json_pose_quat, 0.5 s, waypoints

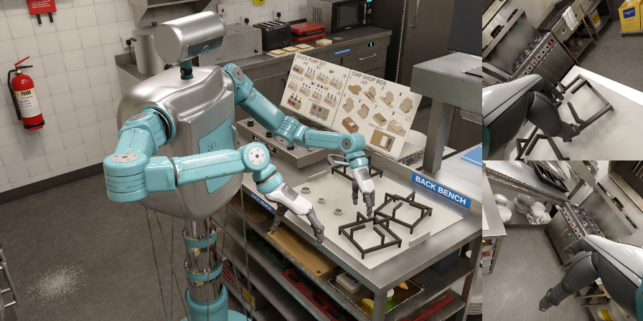R 492 -283 319, 0 0 -100, 100 0 0, 96, tips 15 -12 123, 21 106 124, 4 106 125. L 546 194 112, 0 0 -100, -75 67 0, 42, tips 15 -8 125, 15 -86 126, 6 -44 74. Base. Camera 817 -1127 1006, -43 77 -47, 89 46 -5
{"right": {"position": [0.492, -0.283, 0.319], "rotation": [0.000, 0.707, 0.707, 0.000], "gripper": 0.096, "thumb": [0.015, -0.012, 0.123], "index": [0.021, 0.106, 0.124], "middle": [0.004, 0.106, 0.125]}, "left": {"position": [0.546, 0.194, 0.112], "rotation": [0.000, 0.409, -0.913, 0.001], "gripper": 0.042, "thumb": [0.015, -0.008, 0.125], "index": [0.015, -0.086, 0.126], "middle": [0.006, -0.044, 0.074]}, "base": [0.000, 0.000, 0.000]}

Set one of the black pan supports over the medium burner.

{"left": {"position": [0.550, 0.190, 0.107], "rotation": [-0.002, 0.410, -0.912, 0.003], "thumb": [0.015, -0.007, 0.125]}, "base": [0.001, 0.000, 0.000]}
